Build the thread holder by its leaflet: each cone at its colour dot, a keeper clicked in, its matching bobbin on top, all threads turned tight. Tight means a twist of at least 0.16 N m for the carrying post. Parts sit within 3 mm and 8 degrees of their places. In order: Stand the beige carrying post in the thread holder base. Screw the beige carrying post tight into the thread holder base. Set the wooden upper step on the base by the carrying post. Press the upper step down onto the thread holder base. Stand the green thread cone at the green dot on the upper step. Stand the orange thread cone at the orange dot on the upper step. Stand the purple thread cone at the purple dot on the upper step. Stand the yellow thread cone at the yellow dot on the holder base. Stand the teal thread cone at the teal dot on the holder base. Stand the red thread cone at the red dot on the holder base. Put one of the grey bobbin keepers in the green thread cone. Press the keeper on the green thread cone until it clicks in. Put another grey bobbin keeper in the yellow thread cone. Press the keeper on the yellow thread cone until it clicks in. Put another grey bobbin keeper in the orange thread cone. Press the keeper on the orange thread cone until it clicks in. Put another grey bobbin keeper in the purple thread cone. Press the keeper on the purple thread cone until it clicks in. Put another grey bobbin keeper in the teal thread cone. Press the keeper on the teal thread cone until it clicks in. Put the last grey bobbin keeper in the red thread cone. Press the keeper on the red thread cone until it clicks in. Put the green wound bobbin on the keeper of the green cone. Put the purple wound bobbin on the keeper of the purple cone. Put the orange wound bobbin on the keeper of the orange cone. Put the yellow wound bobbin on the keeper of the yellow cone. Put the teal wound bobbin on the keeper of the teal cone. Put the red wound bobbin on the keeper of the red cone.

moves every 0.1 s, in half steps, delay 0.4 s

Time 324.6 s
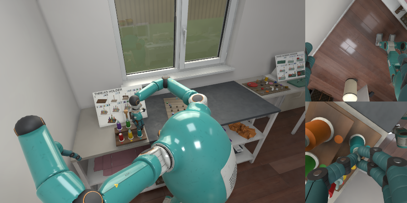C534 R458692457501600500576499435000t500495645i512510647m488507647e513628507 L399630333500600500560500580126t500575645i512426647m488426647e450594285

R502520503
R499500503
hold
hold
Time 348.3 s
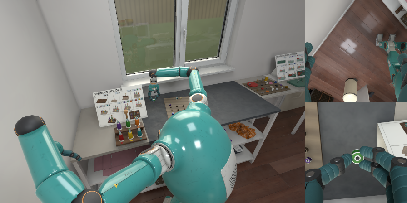C534 R486676526497600500403497477010t500486645i512514646m488512646e564617518 L399630333500600499560500580126t500575645i512426647m488426647e450594284

R424458412500470500500
R424462412500472500500
R421468411498472501500
R420478409498474501500
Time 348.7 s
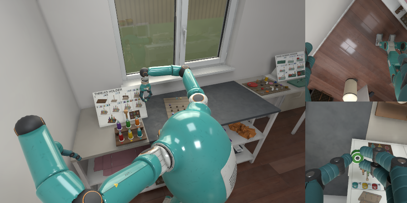C534 R470665508497600499411497455010t500486645i512514646m488512646e548613517 L399630333500600500560500580126t500575645i512426647m488426647e450594285

R420496409500476500500e406496454
R425516414500480500500e417500453
R439546431499484503500
R459566454499486503500
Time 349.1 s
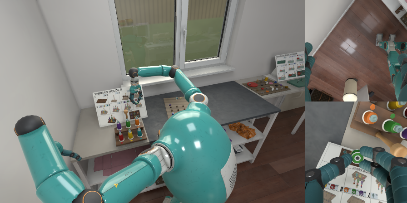C534 R453658489497600498423497437010t500486645i512514646m488512646e528610512 L399630333500600499560500580126t500575645i512426647m488426647e450594285

R478562478
R492546490500496500500
R499524498
hold
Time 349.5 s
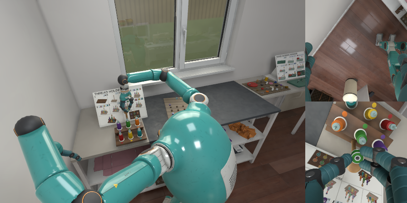C534 R439664472497600498432497426010t500486645i512514646m488512646e510611502 L399630333500600500560500580126t500575645i512426647m488426647e450594285

hold
hold
R500502500
R502506499499500503500
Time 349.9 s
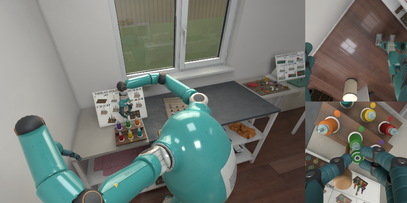C534 R437672470498600498435497424010t500486645i512514646m488512646e507617501 L399630334500600500560500580126t500575645i512426647m488426647e450594285

R503510501497500504500
R501512502497500504500
R500512500
R500510500
R500510500t500506498i500494498m500493497
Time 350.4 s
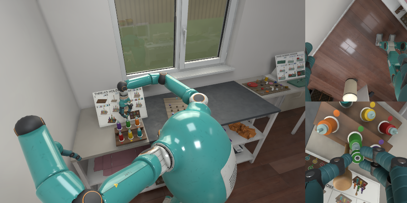C534 R437672470496600497435496424010t500486645i512514646m488512646e507617501 L399630333500600500560500580126t500575645i512426647m488426647e450594285

R500512500
R500512500
R500512500
R500512500
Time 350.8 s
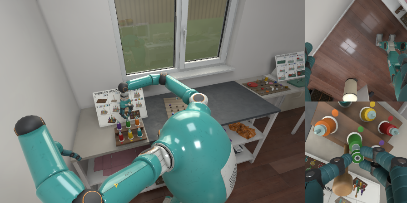C534 R437675470495600496435494424010t500486645i512514646m488511646e508619503 L399630333500600500560500580126t500575645i512426647m488426647e450594285

R500510500
R500508500
R500506500
R500506500
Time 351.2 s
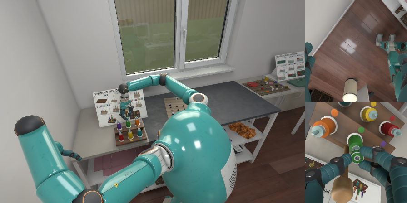C534 R437677470495600496435494424010t500485645i512513646m488511646e508620503 L399630333500600500560500580126t500575645i512426647m488426647e450594285

R500508500
R500508500
R500500500
hold
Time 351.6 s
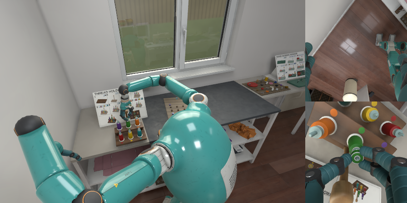C534 R437679470495600496435494424010t500485645i512513646m488511646e508621503 L399630333500600500560500580126t500575645i512426647m488426647e450594285

hold
hold
hold
hold
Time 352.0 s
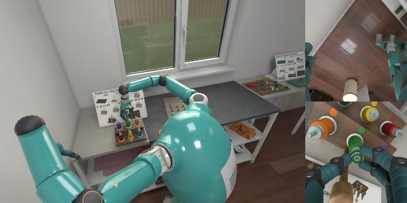C534 R437679470495600496435494424009t500485645i512513646m488511646e508621503 L399630333500600500560500580126t500575645i512426647m488426647e450594285

Rt500506498i500496498m500495498
R500502500t500502499i500498499m500498499
R500500500t500499500i500501500m500501500
R500496500t500498500i500502500m500502500
R501478502t500497500i500503500m500503500
R504454503500502500500t500496500i500504500m500504500
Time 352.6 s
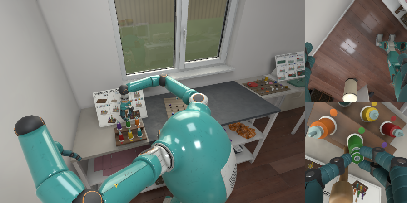C534 R437679470495600496435494424009t500485645i512513646m488511646e508621503 L399630333500600500560500580126t500575645i512426647m488426647e450594285

R515426515500508500500t500492500i500508500m500510500
R531412531500516500500
R558426555500522500500e561456528
R578454575499526498500
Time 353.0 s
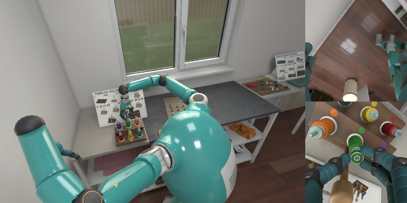C534 R437677470495600496435494424014t500483645i512515646m488513646e508621503 L399630333500600500560500580126t500575645i512426647m488426647e450594285

R590482587499530498500m500502500
R594504592501534497500
R594518592501538497500
R592528588501540497500e608506525
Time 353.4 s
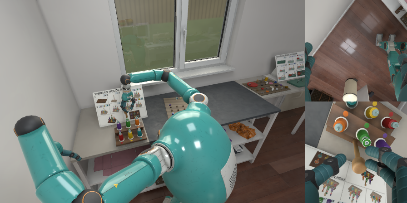C534 R444661477495600497427494432030t500476645i512522646m488522646e516612506 L399630333500600500560500580126t500575645i512426647m488426647e450594285

R591536587501540497500e604502515
R590540587499542498500
R590542587499544498500
R589544586501542497500
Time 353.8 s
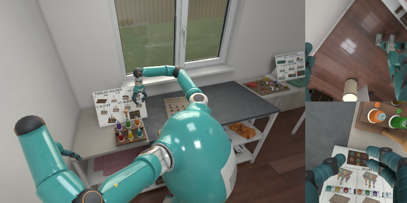C534 R464661496495600498412495452031t500475645i512523646m488524646e539612515 L399630333500600500560500580126t500575645i512426647m488426647e450594285

R588548584501542497500
R586550585499542498500
R587552587499540498500
R588556584500538500500
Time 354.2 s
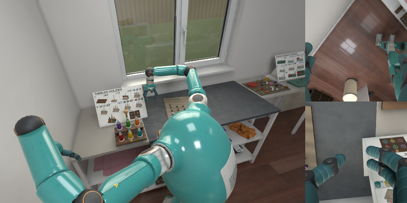C534 R484669515496600499402496482031t500475645i512523646m488524646e561614517 L399630333500600500560500580126t500575645i512426647m488426647e450594285

R584560581502534499500
R582564578501530497500
R575572573499526498500
R564578563500522500500e506506499
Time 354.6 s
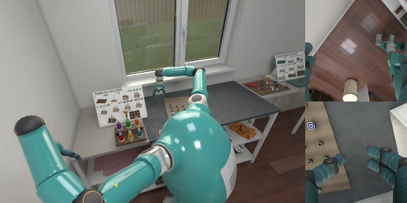C534 R503680534497600500401497513031t500475645i512523646m488524646e576616515 L399630333500600500560500580126t500575645i512426647m488426647e450594285

R544570542502516499500e497510504
R521552521502510499500
R508532507
hold
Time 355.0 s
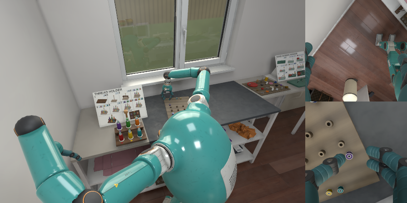C534 R520694550498600500406498535032t500475645i512523646m488524646e584618513 L399630333500600500560500580126t500575645i512426647m488426647e450594285

hold
hold
R501510497501500502500
R500520496
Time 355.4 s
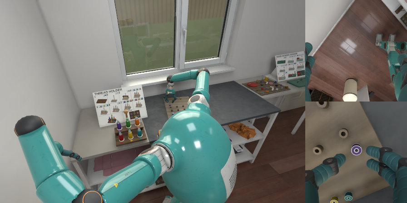C534 R527705557499600501410498543032t500475645i512523646m488524646e583620514 L399630334500600500560500580126t500575645i512426647m488426647e450594285

R501526497
R499526498
R500524500
R500522500
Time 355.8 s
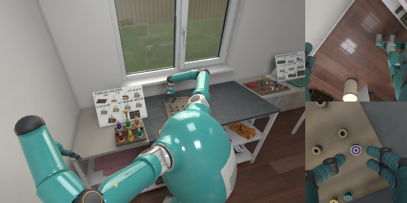C534 R527706556498600501410498543032t500475645i512523646m488524646e583620514 L399630333500600500560500580126t500575645i512426647m488426647e450594285

R500512500
hold
hold
Rt500504500i500496500m500496500
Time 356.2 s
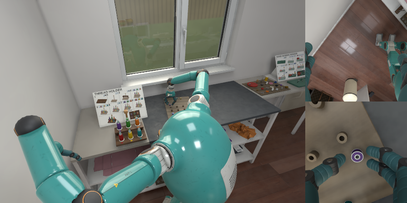C534 R527712556498600501410498543032t500475645i512523646m488524646e582622515 L399630333500600500560500580126t500575645i512426647m488426647e450594285

hold
Rt500504500
R498502501t500504500i500496500m500496500
Rt500504500
Rt500505500i500496500m500496500
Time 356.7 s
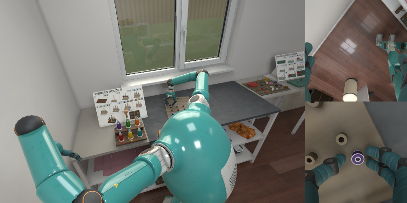C534 R527713556498600501410498543029t500476645i512521646m488522646e582622515 L399630333500600500560500580126t500575645i512426647m488426647e450594285

Rt500505500i500496500m500496500
Rt500505500i500496501m500496501
Rt500505500i500496501m500496501
Rt500505500i500496500m500495500
Rt500501500i500494500m500494500
Rt500503499i500498499m500498499
